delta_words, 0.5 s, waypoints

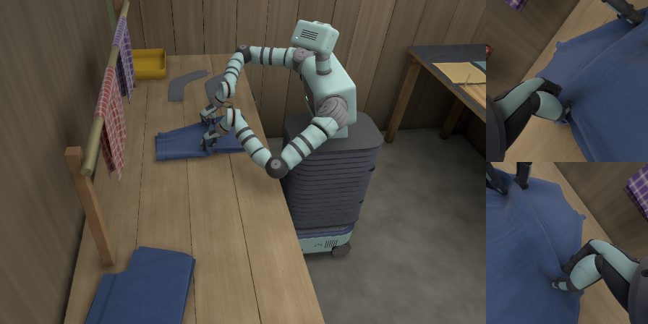R -133 1077 1500, 0 100 0, -96 0 -28, 1, tips 14 15 105, 16 28 99, 4 30 100. L -108 1077 1327, 0 100 0, 100 0 1, 0, tips 16 -48 97, 17 -60 105, 4 -56 106. Base. Camera 1893, 2 66 75, 100 -4 0

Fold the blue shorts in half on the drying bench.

R left 1 up 5 tipaway 0 close 1t503536485i497488491m500496498 L up 3 near 1 tipaway 0t501485491i500519493m500517493 B500500500
